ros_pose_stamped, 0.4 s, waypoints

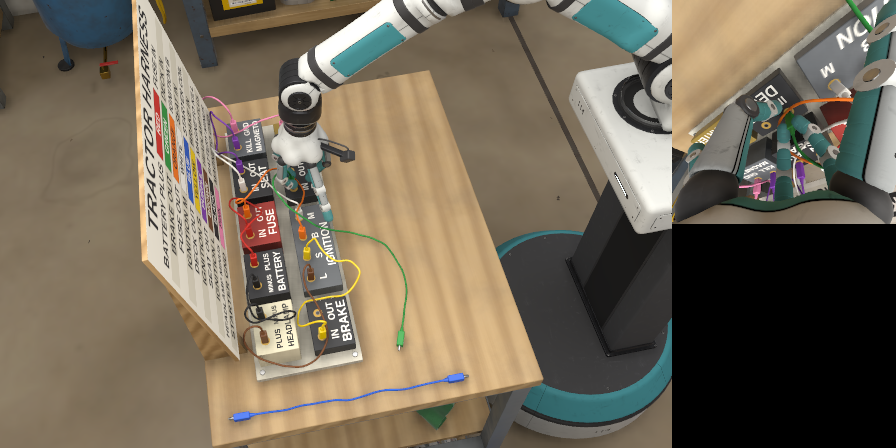R 702 -94 73, 9 0 -100, 100 0 9, 20, tips 0 -18 147, 113 -37 129, 11 15 147, -11 15 147, -113 -36 129. Base. Camera 731 747 1171, -6 -55 -84, -98 18 -5
pose: {position: {x: 0.7017, y: -0.0937, z: 0.0727}, orientation: {x: 0.708, y: 0.705, z: 0.032, w: 0.032}}
gripper: {position: 0.0203}
thumb: {thumb_x: 0.0000, thumb_y: -0.0177, thumb_z: 0.1467}
index: {index_x: 0.1127, index_y: -0.0368, index_z: 0.1293}
middle: {middle_x: 0.0107, middle_y: 0.0147, middle_z: 0.1469}
ring: {ring_x: -0.0111, ring_y: 0.0147, ring_z: 0.1470}
little: {little_x: -0.1125, little_y: -0.0364, little_z: 0.1293}
base: {forward: 0.0000, left: 0.0000, turn_left: 0.000}

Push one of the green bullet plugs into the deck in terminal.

pose: {position: {x: 0.7007, y: -0.0940, z: 0.0685}, orientation: {x: 0.708, y: 0.705, z: 0.030, w: 0.030}}
gripper: {position: 0.0165}
thumb: {thumb_x: 0.0000, thumb_y: -0.0174, thumb_z: 0.1471}
index: {index_x: 0.1127, index_y: -0.0364, index_z: 0.1289}
middle: {middle_x: -0.0112, middle_y: 0.0131, middle_z: 0.1377}
ring: {ring_x: 0.0101, ring_y: 0.0102, ring_z: 0.1375}
little: {little_x: -0.1128, little_y: -0.0362, little_z: 0.1291}
base: {forward: -0.0001, left: 0.0000, turn_left: 0.000}
